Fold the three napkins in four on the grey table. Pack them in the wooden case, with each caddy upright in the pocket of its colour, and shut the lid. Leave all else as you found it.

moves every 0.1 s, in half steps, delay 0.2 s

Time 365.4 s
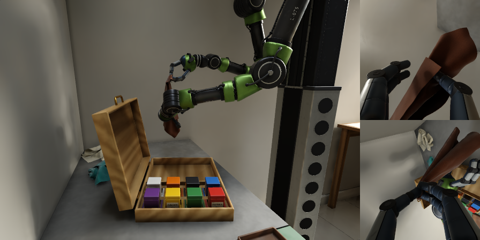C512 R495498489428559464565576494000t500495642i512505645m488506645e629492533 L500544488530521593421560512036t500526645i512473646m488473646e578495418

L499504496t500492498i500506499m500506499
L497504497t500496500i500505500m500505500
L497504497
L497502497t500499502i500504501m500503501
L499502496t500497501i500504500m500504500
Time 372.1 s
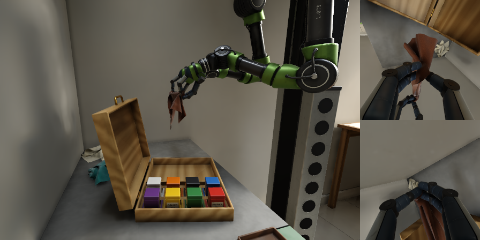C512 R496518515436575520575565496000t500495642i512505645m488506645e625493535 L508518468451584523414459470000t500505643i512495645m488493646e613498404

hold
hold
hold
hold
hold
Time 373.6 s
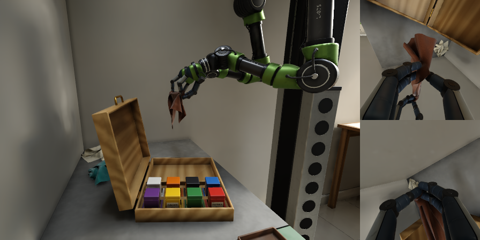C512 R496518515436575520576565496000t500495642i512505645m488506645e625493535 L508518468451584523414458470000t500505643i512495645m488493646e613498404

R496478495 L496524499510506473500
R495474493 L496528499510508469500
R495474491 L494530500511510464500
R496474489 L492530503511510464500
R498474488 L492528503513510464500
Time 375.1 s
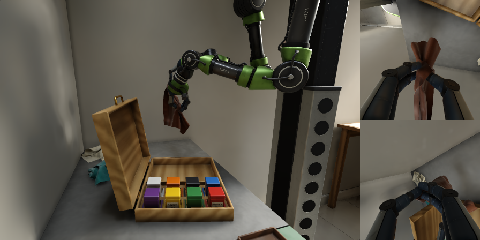C512 R494505508434574512574567496000t500495642i512505645m488506645e622494534 L505535472510586550404521482000t500505643i512495645m488493646e596499416

R504480464485484505500 L493524511531502478500
R506480462483484506500 L493524509531500478500
R507482459484484508500i500492496 L493522509531500478500
R507484459484484508500 L493520509531500478500
R506486462484486508500 L494518508533500480500
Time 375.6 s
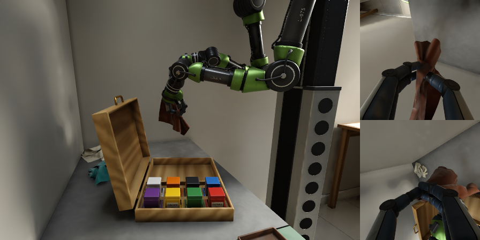C512 R494501502431572499572569496000t500495642i512505645m488506645e623494535 L503539475524572565409540490000t500505643i512495645m488493646e589498417

R505488466485488505500 L494516508534498482500
R504490471 L496514506534496483500
R505492473494494502500 L497514503534492488500
R504494475 L497512503535492490500
R503494480 L499512503535490490500
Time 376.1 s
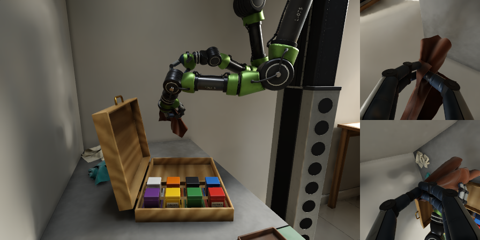C512 R495499495428569487570572495000t500495642i512505645m488506645e624493536 L502543477532552579415553499000t500505643i512495645m488494646e584497416

R504496482 L499510503536490489500
R504496486 L499508503536490489500
R504498488 L499506503531492491500
L501502502525494493500
R502498495
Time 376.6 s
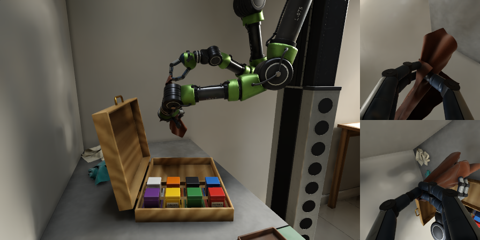C512 R495498491428568486569572496000t500495642i512505645m488506645e622494537 L501544478531532590419558507000t500505643i512494645m488494646e582496415

L502500499
hold
hold
hold
L502498499
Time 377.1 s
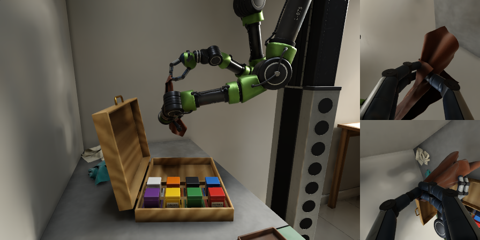C512 R495498490428568486569572496000t500495642i512505645m488506645e621494537 L501544478529521593421560511000t500505643i512494645m488494646e581496415

hold
Lt500491496i500508497m500509496
L504498501t500497499i500503499m500505498
L506496500t500505502i500496501m500497500
L508496499t500509503i500493501m500494501
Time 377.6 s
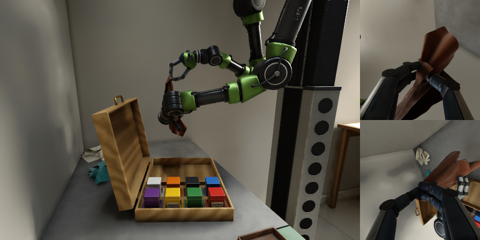C512 R495498490428568486569572496000t500495642i512505645m488506645e621494537 L501544478529521593421560511000t500505643i512494645m488494646e581496415

L508496499t500512503i500491501m500491501
L508496499t500508502m500493501
L506496500499500498500t500506500i500494500m500494500
L506494500i500497500m500497500
L506494500t500504500i500496500m500496500
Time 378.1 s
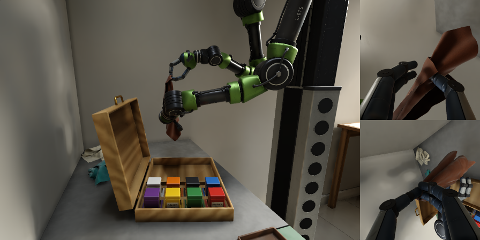C512 R495498490428568486569572496000t500495642i512505645m488506645e621494537 L502544478529521593421560511013t500516646i512486647m488486647e582496415

L508494499
Lt500504500i500496500m500496500
L508496497
L506496498
hold
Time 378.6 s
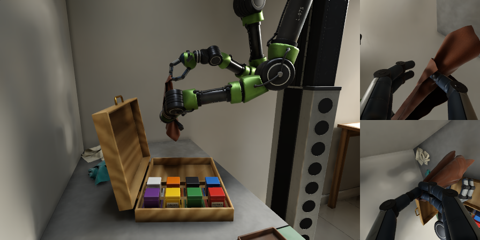C512 R495498490428568486569572496000t500495642i512505645m488506645e621494537 L503543478529521593421561511023t500521646i512481647m488481647e583497415

Li500499500
hold
hold
hold
hold
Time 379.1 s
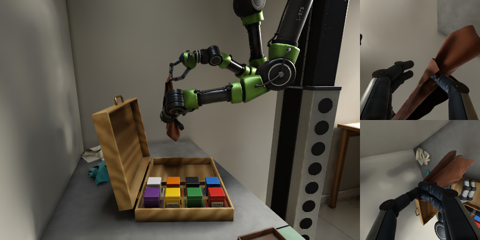C512 R495498490428568486569572496000t500495642i512505645m488506645e621494537 L503543478529521593421561511026t500522646i512479647m488479647e584497415

hold
hold
hold
hold
hold
hold
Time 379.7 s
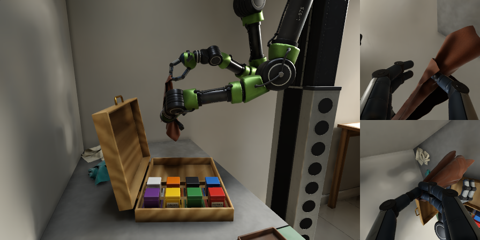C512 R495498490428568486569572496000t500495642i512505645m488506645e621494537 L503543478529521593421561511026t500522646i512479647m488479647e584497415

L504498499
L505498496
L507496491
L510496488
L512496485
L512496487
L512496485
L510494486501500502500
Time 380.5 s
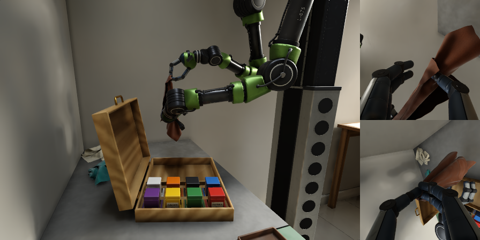C512 R495498490428568486569572496000t500495642i512505645m488506645e621494537 L504542476529521593421561511026t500522646i512479647m488479647e585497414

L509496488
L507496491
hold
L505498496
hold
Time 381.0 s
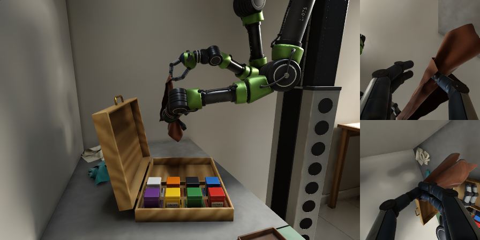C512 R495498490428568486569572496000t500495642i512505645m488506645e621494537 L506542474529521593421560511026t500522646i512479647m488479647e587497414

hold
hold
hold
hold
hold
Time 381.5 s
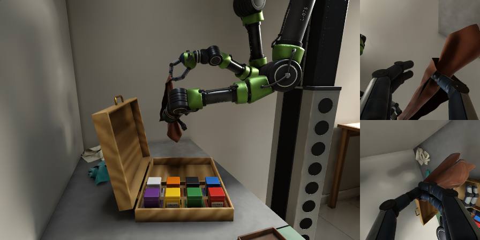C512 R495498490428568486569572496000t500495642i512505645m488506645e621494537 L506542473529521593421560511026t500522646i512479647m488479647e587497414

hold
hold
hold
hold
hold
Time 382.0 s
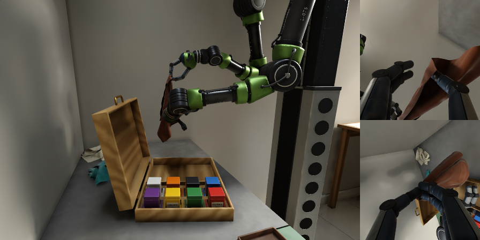C512 R495498490428568486569572496000t500495642i512505645m488506645e621494537 L506542473529521593421560511026t500522646i512479647m488479647e587497414

hold
hold
hold
hold
hold
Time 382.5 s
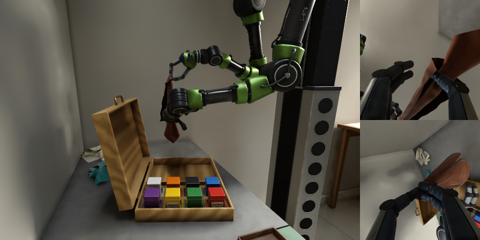C512 R495498490428568486569572496000t500495642i512505645m488506645e621494537 L506542473529521593421560511026t500522646i512479647m488479647e587497414

hold
hold
hold
hold
hold
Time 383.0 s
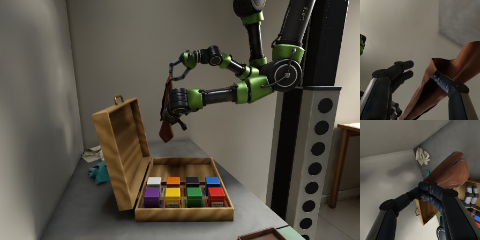C512 R495498490428568486569572496000t500495642i512505645m488506645e621494537 L506542473529521593421560511026t500522646i512479647m488479647e587497414

hold
hold
hold
hold
hold
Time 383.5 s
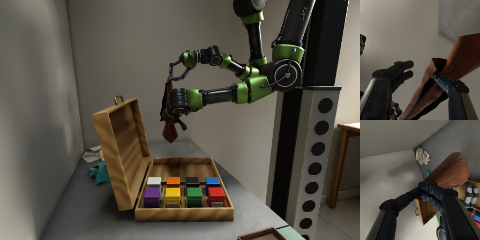C512 R495498490428568486569572496000t500495642i512505645m488506645e621494537 L506542473529521593421560511026t500522646i512479647m488479647e587497414

hold
hold
hold
hold
hold
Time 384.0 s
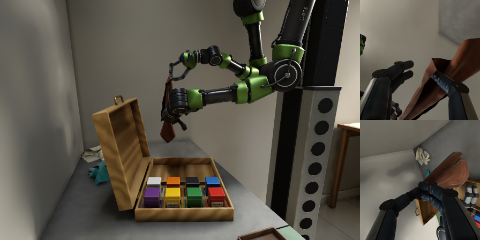C512 R495498490428568486569572496000t500495642i512505645m488506645e621494537 L506542473529521593421560511026t500522646i512479647m488479647e587497414

hold
hold
hold
hold
hold
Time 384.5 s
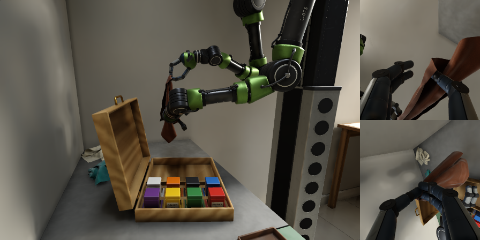C512 R495498490428568486569572496000t500495642i512505645m488506645e621494537 L506542473529521593421560511026t500522646i512479647m488479647e587497414

hold
hold
hold
hold
hold
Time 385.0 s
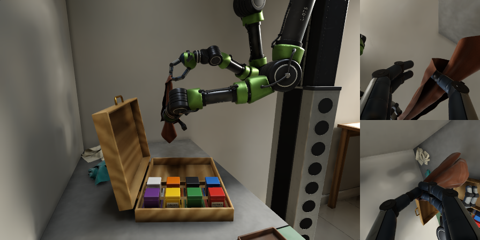C512 R495498490428568486569572496000t500495642i512505645m488506645e621494537 L506542473529521593421560511026t500522646i512479647m488479647e587497414

hold
hold
hold
hold
hold
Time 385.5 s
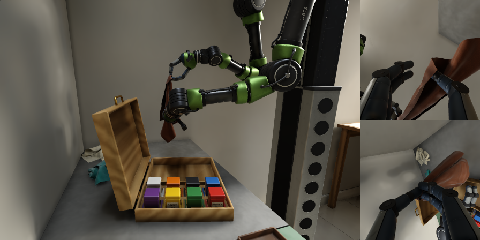C512 R495498490428568486569572496000t500495642i512505645m488506645e621494537 L506542473529521593421560511026t500522646i512479647m488479647e587497414

hold
hold
hold
hold
hold
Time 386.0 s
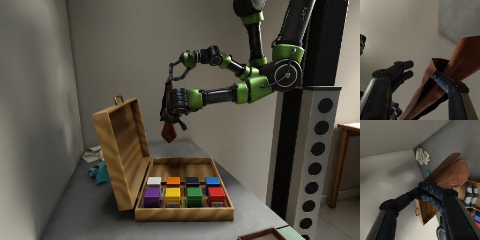C512 R495498490428568486569572496000t500495642i512505645m488506645e621494537 L506542473529521593421560511026t500522646i512479647m488479647e587497414

hold
hold
hold
hold
hold
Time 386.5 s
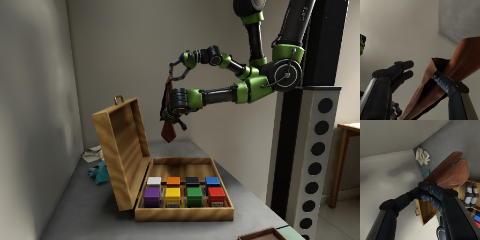C512 R495498490428568486569572496000t500495642i512505645m488506645e621494537 L506542473529521593421560511026t500522646i512479647m488479647e587497414

hold
hold
hold
hold
L500500500t500499500i500501500m500501500
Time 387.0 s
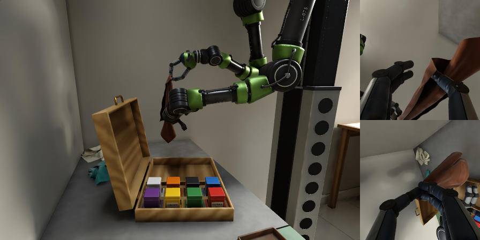C512 R495498490428568486569572496000t500495642i512505645m488506645e621494537 L506542473529521593421560511026t500522646i512479647m488479647e587497414

Lt500496499i500503499m500503499
L498502501t500496500i500503500m500503500
L499502503t500496499i500503499m500503499
L497502503t500493497i500506498m500506498
Lt500496500i500504500m500504500
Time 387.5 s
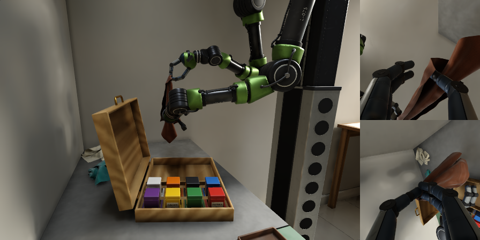C512 R495498490428568486569572496000t500495642i512505645m488506645e621494537 L506542473529521593421560511022t500520645i512481646m488481646e587497414

L498502501
L498502501i500502501m500502501
L498502501t500498501i500503501m500503501
L496502501t500497499i500502499m500502499
Lt500498500i500502500m500502500
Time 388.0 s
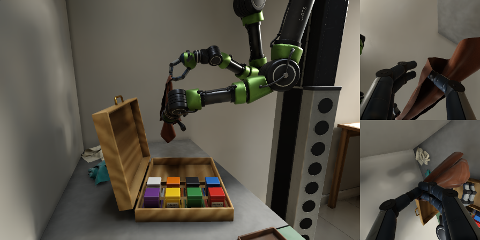C512 R495498490428568486569572496000t500495642i512505645m488506645e621494537 L505543474529521593421560511012t500515645i512485646m488486646e586497414

L498502501t500498499i500502499m500502499
L499504503t500494498i500505499m500505499
Lt500497501i500503501m500504501
Lt500498501i500503501m500503501
L500500500t500499502i500503501m500503501
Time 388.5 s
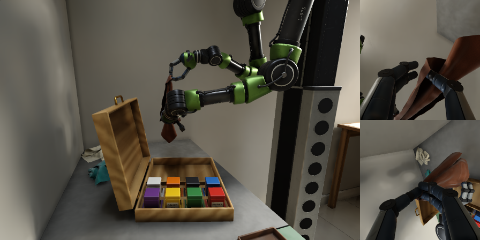C512 R495498490428568486569572496000t500495642i512505645m488506645e621494537 L504543474529521593421560511005t500511644i512489646m488489646e585497414

Lt500496500i500505500m500505500
Lt500495500i500505500m500505500
Lt500495500i500505500m500506500
Lt500495500i500505500
Lt500494497i500505498m500506497
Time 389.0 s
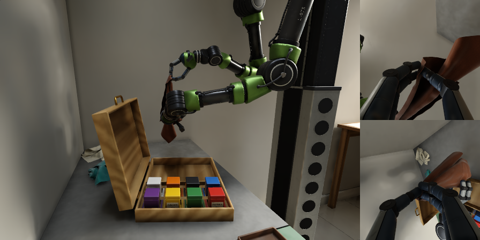C512 R495498490428568486569572496000t500495642i512505645m488506645e621494537 L504544474529521593421560511000t500507646i512494647m488494647e584497414

Lt500486493i500511495m500512494
Lt500481489i500516492m500517492
Lt500481490
Li500515493m500515493
hold
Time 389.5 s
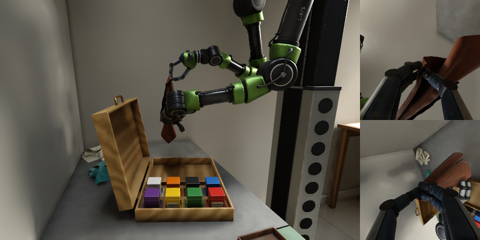C512 R495498490428568486569572496000t500495642i512505645m488506645e621494537 L504544474529521593421560511000t500505646i512496647m488497647e584497414

hold
hold
hold
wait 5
R503500503502502499500 L503496497496502499500
R503500508504504499500 L505494496489502500500
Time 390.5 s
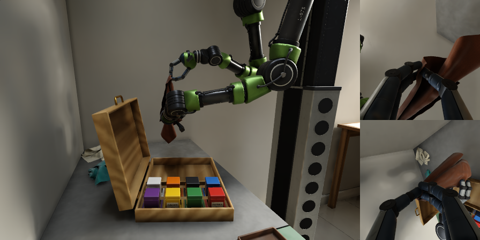C512 R495498490428568486569572496000t500495642i512505645m488506645e621494537 L504544474529521593421560511000t500505646i512496647m488497647e584497414

R501502515506506498500 L506490494480504503500
R501504521508506497500 L507488491473506503500
R501506525508508497500 L507484489468508505500
R501506525509508497500 L507482489466508506500
R501508525509508497500 L507480489465506508500
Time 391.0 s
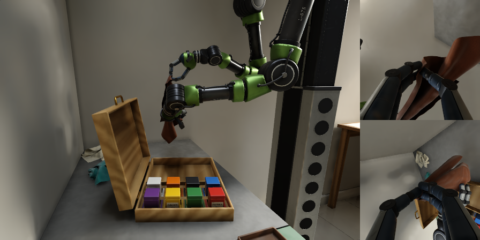C512 R495499493429569490570571496000t500495642i512505645m488506645e621494537 L505543473531531590420560507000t500505646i512496647m488497647e586497414

R501508525509508497500 L507480491465506510500
R501510525509510497500 L507480491465504510500
R501510525509510497500 L507478491466504512500
R501512525509510497500 L509478490467502514500
R502512523509510497500 L509478490467502516500
